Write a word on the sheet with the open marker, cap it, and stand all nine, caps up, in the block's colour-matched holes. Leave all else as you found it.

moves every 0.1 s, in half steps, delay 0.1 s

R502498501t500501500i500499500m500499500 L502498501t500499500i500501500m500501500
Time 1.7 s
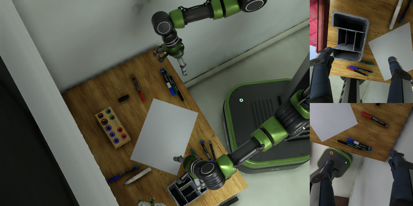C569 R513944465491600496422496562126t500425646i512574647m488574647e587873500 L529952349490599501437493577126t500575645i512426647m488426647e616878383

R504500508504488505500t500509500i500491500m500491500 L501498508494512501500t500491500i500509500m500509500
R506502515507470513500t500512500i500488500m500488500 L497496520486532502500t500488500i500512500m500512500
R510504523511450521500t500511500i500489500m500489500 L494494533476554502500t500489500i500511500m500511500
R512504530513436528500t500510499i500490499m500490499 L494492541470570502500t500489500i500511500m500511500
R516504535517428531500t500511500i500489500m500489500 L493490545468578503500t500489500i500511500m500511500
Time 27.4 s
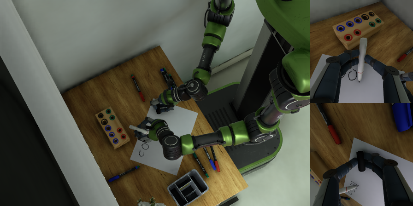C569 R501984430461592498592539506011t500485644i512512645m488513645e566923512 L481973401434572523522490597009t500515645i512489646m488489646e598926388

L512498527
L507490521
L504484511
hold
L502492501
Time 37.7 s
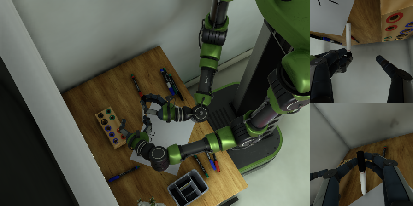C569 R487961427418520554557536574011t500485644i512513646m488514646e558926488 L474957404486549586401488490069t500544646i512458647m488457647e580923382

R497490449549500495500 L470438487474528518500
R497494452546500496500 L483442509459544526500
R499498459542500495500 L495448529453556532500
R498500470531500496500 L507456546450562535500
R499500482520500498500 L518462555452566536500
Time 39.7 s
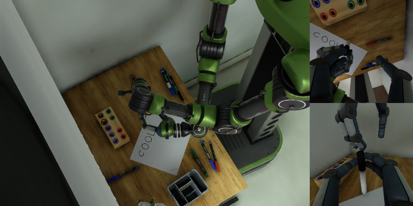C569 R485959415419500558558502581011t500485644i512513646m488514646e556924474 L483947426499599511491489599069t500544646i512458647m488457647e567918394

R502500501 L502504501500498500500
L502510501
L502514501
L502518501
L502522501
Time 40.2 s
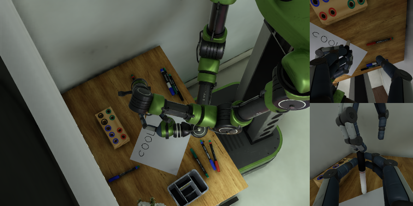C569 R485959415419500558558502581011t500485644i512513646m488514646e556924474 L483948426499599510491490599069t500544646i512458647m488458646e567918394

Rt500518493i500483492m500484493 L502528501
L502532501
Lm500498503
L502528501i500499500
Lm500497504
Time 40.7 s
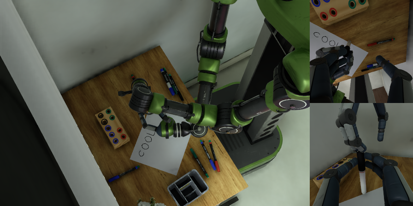C569 R486959415419500558558502581011t500485645i512513646m488514646e556924474 L483949426499600508490492599068t500544646i512458646m488459644e567918394

Lm500496504
Lm500496505
Li500498500m500495505
hold
L503526500i500499500m500495505
L503516500i500501500m500494505
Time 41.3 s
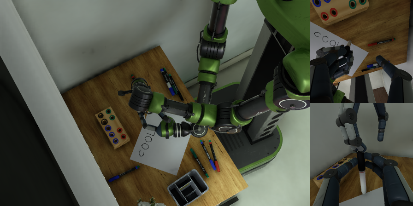C569 R486959415419500558558502581011t500485645i512513646m488514646e556924474 L483949427499600507490493599069t500544646i512457647m488458645e567918394

L503504500i500501500
L503492500m500494504
L503480500
L503470500m500495501
R503494502 L503460500m500499499
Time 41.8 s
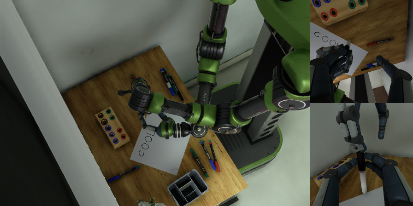C569 R485959415419500558558502581011t500485645i512513646m488514646e556924474 L483947426500600509490491599072t500544646i512457647m488454650e566918394

R503490502 L503464502m500503497
R502490501 L502474501m500504497
R500492500 L502486501
hold
hold
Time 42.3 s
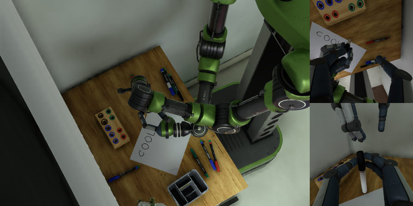C569 R485958415419500558558502581011t500485645i512513646m488514646e556924475 L483941427499599511491489599070t500544646i512457647m488457647e565917394

hold
hold
L502486501
L503472500498502503500
L500462490493512515500
L500464480485526529500
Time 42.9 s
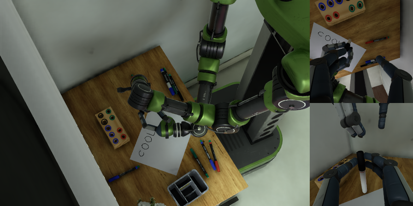C569 R485958415419500558558502581011t500485645i512513646m488514646e556924475 L482937426497599510493490599070t500544646i512457647m488457647e565917394

L498472463478540544500
L498480450471550553500
L499488436466554557500
L500492429463556557500
L502496423461558553500
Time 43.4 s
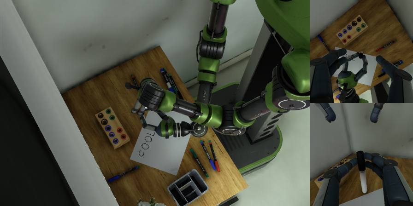C569 R485958415419500558558502581011t500485645i512513646m488514646e556924475 L481933415461592497527515595070t500544646i512457647m488457647e573921393

L504498417459558552500
Rt500519491i500484493m500485494 L511498415456558547500
L516498414454560546500
L525498416451560540500
R502496501 L536500419449562536500
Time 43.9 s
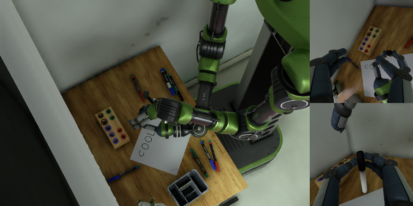C569 R485958415419500558558502581011t500485645i512513646m488514646e556924475 L482932396429570496551556565070t500544646i512457647m488457647e589925389

R502484501 L548500426447562529500
R499470502500498500500 L559500431445562525500
R484456501499494504500 L568498439444564520500
R463446499497486508500 L576498445442564516500
R425440495494478511500 L580496453441562510500
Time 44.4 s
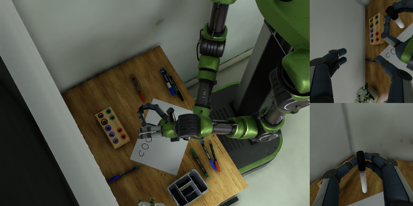C569 R483951415417499556555503583011t500485645i512513646m488514646e556925478 L494932381417556508556582510070t500544646i512457647m488457647e606926390

R392440495493470512500 L579498460445558505500
R368446493494466511500 L566496470455546503500
R358458493495462506500 L550498478466534501500
R364478495498460499500 L529498489480520500500
R383498500501460493500 L514498495
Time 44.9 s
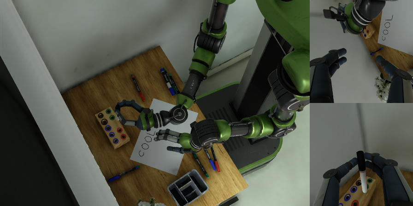C569 R456941412406496534534509594011t500485645i512513646m488514646e555925483 L508931374420557518550580466070t500544646i512457647m488457647e617925394

R423518501502470491500
R460528502
R489524501500492497500
hold
R502504501500498500500
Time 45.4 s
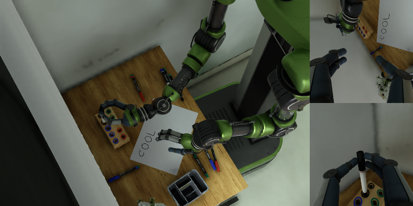C569 R445945412402500521521508597011t500485645i512513646m488514646e554925484 L508931374420558518550579465070t500544646i512457647m488457647e617925394

hold
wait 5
Lt500502500i500498500m500499500
Lt500509502i500491502m500491502
Lt500520502i500480502m500480502
Lt500525500i500475500m500474500
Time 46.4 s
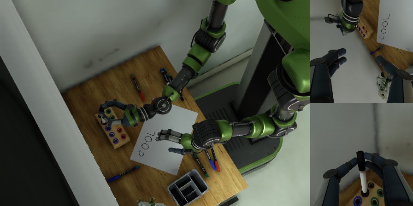C569 R445945412402499521521508598011t500485645i512513646m488514646e554925484 L508931374420558518550579465075t500547646i512455647m488455647e617925394

Lt500522498i500478498m500478498
hold
hold
hold
hold
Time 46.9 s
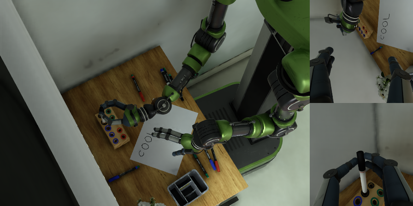C569 R445945412402499521521508598011t500485645i512513646m488514646e554925484 L508931374420558518550579465126t500575645i512426647m488426647e617925394

R502502501 Lt500491500i500508500m500508500
R500506503498500499500 Lt500488500i500512500m500512500
R500508503 Lt500489500i500511500m500511500
R500506503 Lt500490499i500511499m500510499
R502508501 Lt500489500i500511500m500510500
R500508500 Lt500489500i500511500m500511500
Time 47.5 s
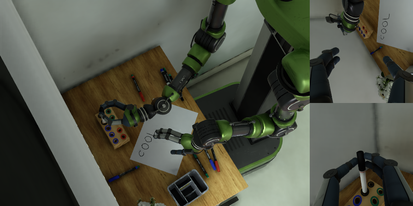C569 R445947412402500521521508598011t500485645i512513646m488514646e554925484 L508931374420558518550579465098t500558646i512444647m488443647e617925394

Lt500488500i500512500m500511500
Lt500489498i500512496m500511498
Lt500489493i500512491m500511493
Lt500488487i500513484m500512487
Lt500488486i500511488m500512486
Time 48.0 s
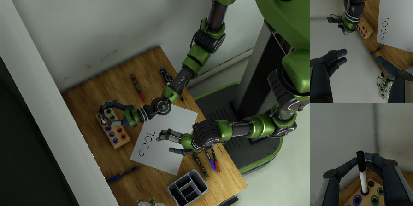C569 R445948412402500521521508598011t500485645i512513646m488514646e554925484 L508931374420558518550579465064t500542642i512462641m488460643e617925394

Lt500488490i500511492m500511490
Lt500489495i500511498m500511495
Lt500490499i500506500m500510499
R502502501 Lt500494500i500505500m500505500
R503512500 Lt500495500i500504500m500505500
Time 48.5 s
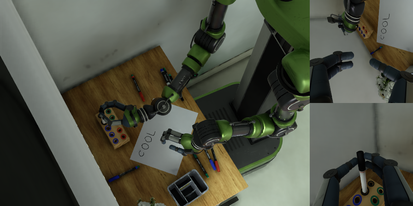C569 R445948412402500521521508598011t500485645i512513646m488514646e554925484 L508931374420558518550579465030t500524630i512477631m488477631e617925394

R503526500 Lt500497498i500504499m500502499
R501536496506500499500 Lt500498500i500502500m500503500
R499540492510500497500 Lt500495498i500504499m500504499
R499534489512500497500 Lt500500501i500501500m500500501
R499526492510500497500 Lm500500501
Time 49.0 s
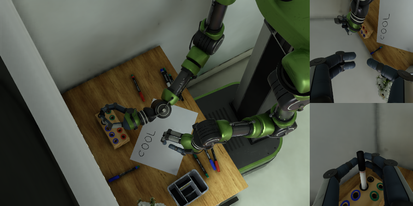C569 R445955411402500521521503598011t500485645i512513646m488514646e552925481 L508931374420558518550579465021t500519629i512481630m488481630e617925394

R501516496 Lm500499500
Li500499500
R502500501
Rt500519491i500485494
hold
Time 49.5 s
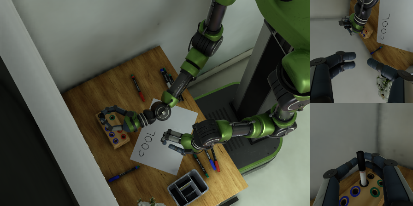C569 R445957410402500521521501598011t500485645i512513646m488514646e551925480 L508931374420558518550579465023t500521630i512481630m488480630e617925394

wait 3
Rt500510496i500492497m500492497
Rt500499500i500499500m500499500
Rt500498500i500501500m500501500
Rt500498500i500503500m500503500
Rt500498500i500504500m500503500
Ri500503500
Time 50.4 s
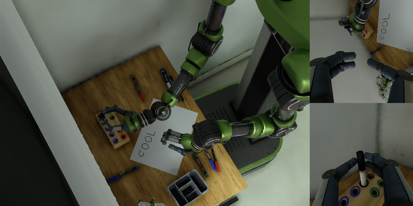C569 R445957410402500521521501598016t500482645i512515647m488516647e551925480 L508931374420558518550579465023t500521630i512480630m488480630e617925394

Ri500503500m500502500
Rt500499500m500502500
R508496499t500499500i500502500
R522490497
R535484494498500499500t500499501
R545478492496502499500
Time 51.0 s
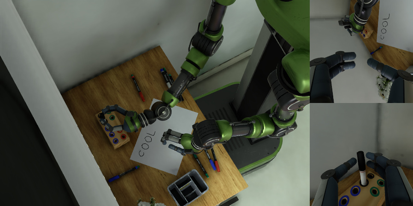C569 R447956410402500521521501598022t500480645i512519647m488519647e552925481 L508931374420558518550579465023t500521630i512480630m488480630e617925394

R545464492481506495500
R539446490459512488500
R529430489436516481500
R519416489424520477500
R510408490421522474500
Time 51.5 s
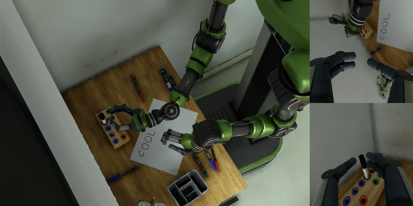C569 R455947408404515526528524593023t500479646i512520647m488520647e555925483 L508931374420558518550579465023t500521630i512480630m488480630e617925394

R503400492421524474500
R495396496421522474500 L503502510494504501500
R488392499421522474500 L504508524490514500500
R480390502421522474500 L507516546480528500500
R478388506423522475500 L510526571473542499500
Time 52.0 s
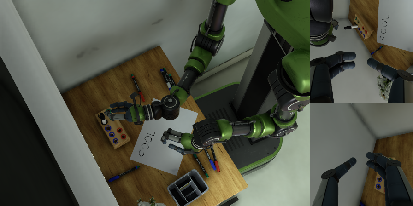C569 R454926406415548522551563559023t500479646i512520647m488520647e552925478 L508932376421559519548578460023t500521630i512480630m488480630e618924394

R474386508423520475500 L512534588464552500500
R471384511426518475500 L517540599459560501500
R467382513426518475500 L517540602458564502500
R465382516426516475500 L518542603458566502500
R464382517424516477500 L520542602458568502500
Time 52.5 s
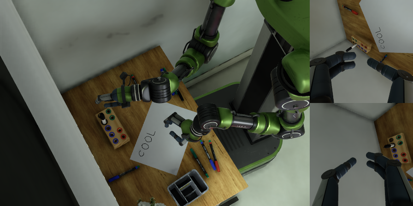C569 R449904407427569501568572514023t500479646i512520647m488520647e544922470 L511940393430565531527564428023t500521630i512480630m488480630e625923390

R464380520426514478500 L522544598459568504500
R464378523426512478500 L523544597458568505500
R463378525429512477500 L523546594458566505500
R462378529429510477500 L524548592457566507500
R464376530429510477500 L525550591458566508500
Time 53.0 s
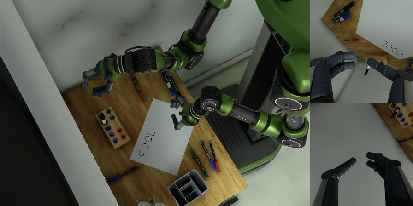C569 R440876410440571464580551466023t500479646i512520647m488520647e523913459 L516951417449576540478533408023t500521630i512480630m488480630e626922380

R464376533429508477500 L525552588457568510500
R466374534429508477500 L526554584456568511500
R466374537432508477500 L525558578454568510500
R469372537432506477500 L526562574453566512500
R470374538434506477500 L524564564453564512500
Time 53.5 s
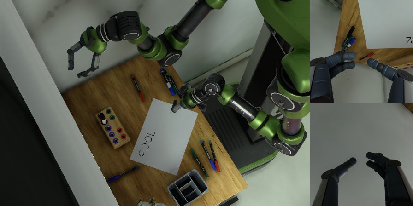C569 R432848417447553434582512444023t500479646i512520647m488520647e501899460 L522963435462586534433501425023t500521630i512480630m488480630e621923375

R470376538436506475500 L524564554455560513500
R476390534444506477500 L518558539464548510500
R482410529454504482500 L510550523479528507500
R491440518469502488500 L505534509
R497468510 L504518501499502502500
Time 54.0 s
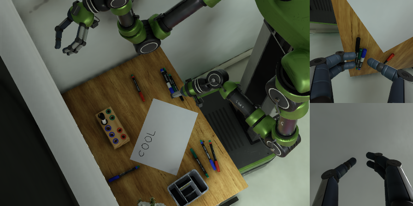C569 R426824423451529418578473444023t500479646i512520647m488520647e486886466 L525976444466591523413478457023t500521630i512480630m488480630e617924375

R500486503494500498500 L503506500
hold
R504498498
hold
hold
hold
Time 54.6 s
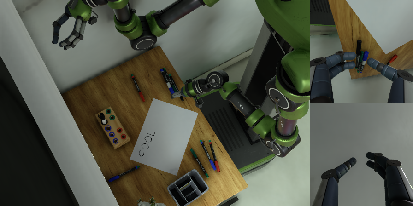C569 R426822424451526417578469445023t500479646i512520647m488520647e485885467 L525978444466591523413478457023t500521630i512480630m488480630e617924375

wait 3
R503498500t500497501i500503501m500503501
Rt500484504i500516504m500516504
Rt500465504i500535504m500535504
Rt500457500i500546500m500546500
Rt500461496i500539496m500539496
Rt500476495
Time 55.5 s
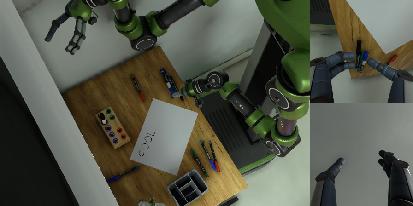C569 R426822424451526417578469445099t500442650i512558651m488558651e485885467 L525978444466591523413478457023t500521630i512480630m488480630e617924375

hold
hold
hold
Rt500508500i500493500m500492500 L500510500486500479500
Rt500512500i500489500m500489500 L497522500472500458500
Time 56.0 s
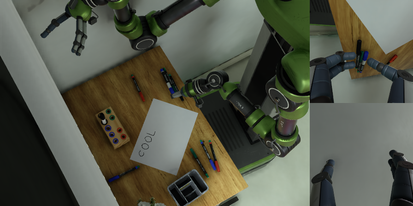C569 R426822424451526417578470445126t500427646i512572647m488571647e485885467 L525978444468592521412479457023t500521630i512480630m488480630e616924375

Rt500511499i500489499m500489499 L495530504465498447500
Rt500510499i500490499m500490499 L496532505467498451500
Rt500511500i500490500m500489500 L499532504477498464500
Rt500512500i500488500m500488500 L500532503486500479500
Rt500512500i500488500m500488500 L503528500
